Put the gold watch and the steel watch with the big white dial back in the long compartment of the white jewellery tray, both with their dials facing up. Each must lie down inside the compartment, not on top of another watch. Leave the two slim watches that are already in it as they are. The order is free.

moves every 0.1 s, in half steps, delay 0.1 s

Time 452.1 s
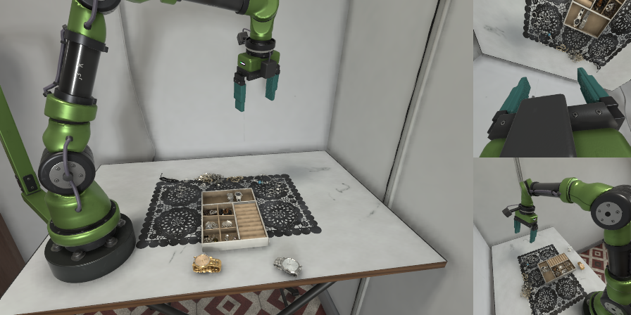C526 R513543422497596527420514442094e445483372

hold
R501510484498498496500
R506526460494496488500
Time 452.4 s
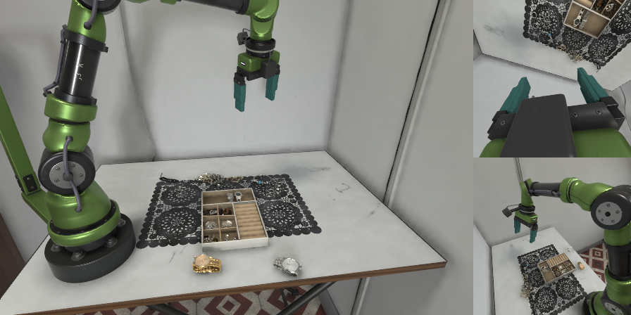C526 R513543421497596527420514442094e445483372

R511540439491496481500
R512550423489496478460
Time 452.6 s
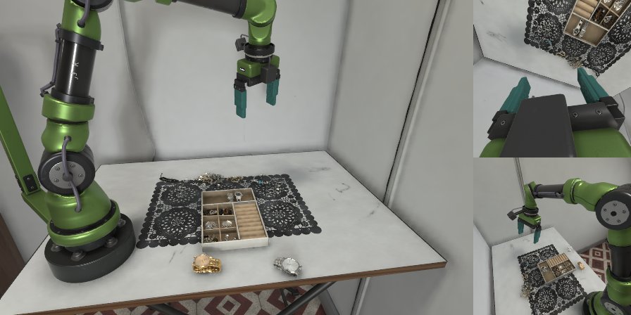C526 R514547416502597524422517440094e443483371

R514556414487494476460
R514558407486492475460
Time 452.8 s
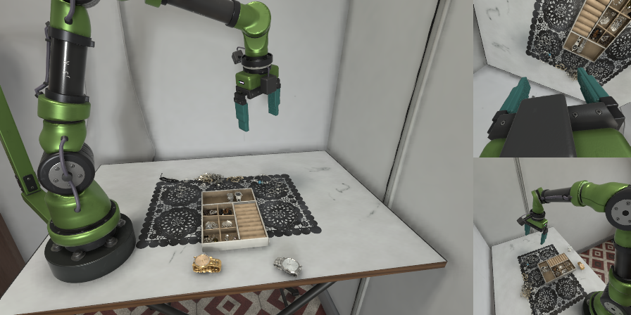C526 R515553407510597520425521438094e439481368

R513560404484492477500
R512560406482492480470
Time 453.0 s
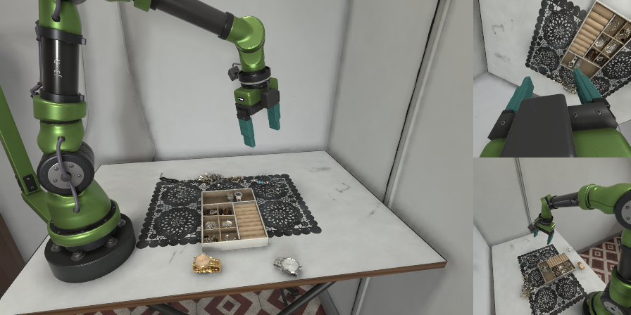C526 R517559396519597516429524434073e436480365

R512560406480492486500
R510560405480492491500
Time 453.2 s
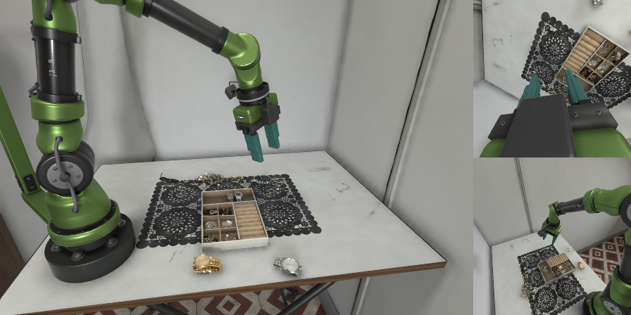C526 R518566386525596510433525430050e434480364

R509560404477494494500
R509560404477494498500
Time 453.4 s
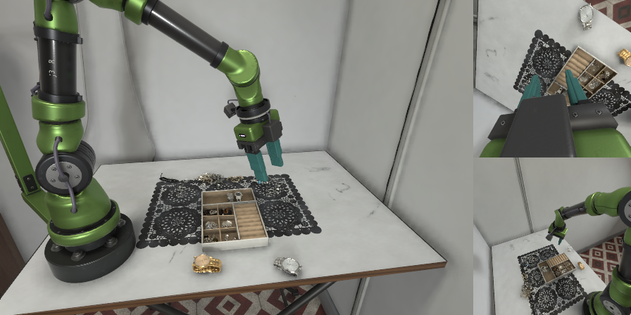C526 R519573375528596503435521427050e436480363

R509560404477492501500
R508560405476492503500
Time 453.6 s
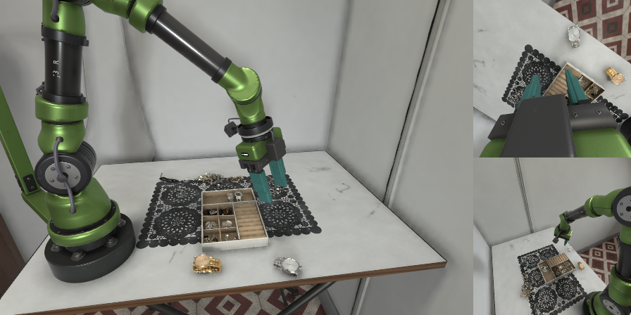C526 R520580365528596495437515423050e439481363

R508558415476494503500
R509556431482496502500
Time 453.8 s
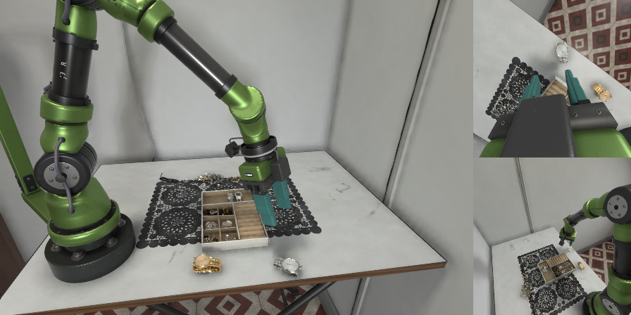C526 R521586354527595488440507420050e444482364

R510554451489498502500
R511550471494498501500
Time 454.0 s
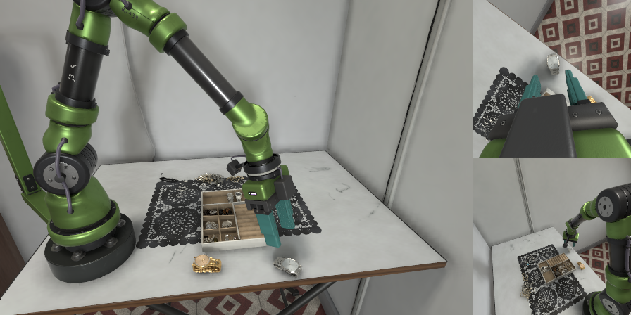C526 R522593347527595482441502419050e450484365

R509534484
R503512495498500499500
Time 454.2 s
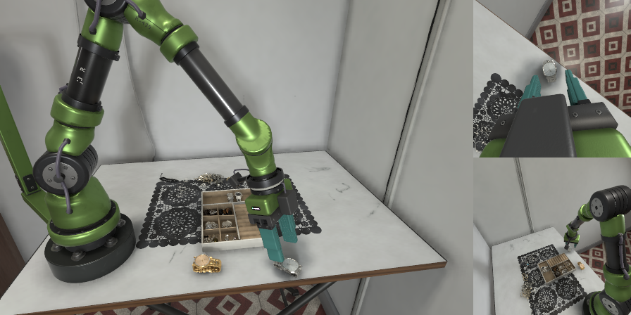C526 R524598345526595481441500419050e455487365

hold
hold
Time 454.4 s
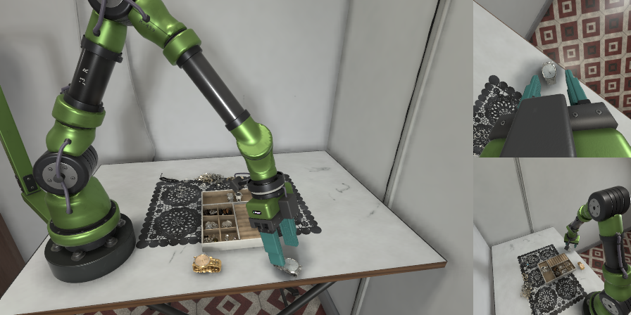C526 R524599344527594480441500419050e456487365

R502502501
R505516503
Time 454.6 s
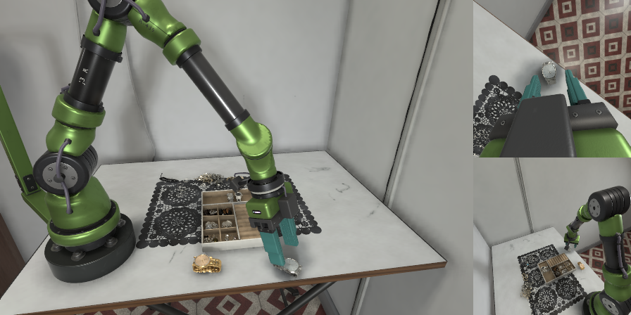C526 R524599344527594480441500419050e457487366

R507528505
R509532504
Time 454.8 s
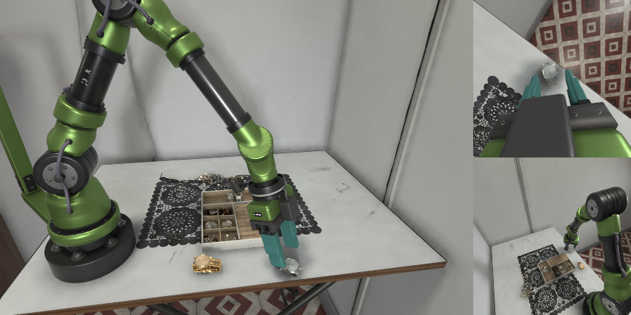C526 R525601345527594480441500419050e458488366

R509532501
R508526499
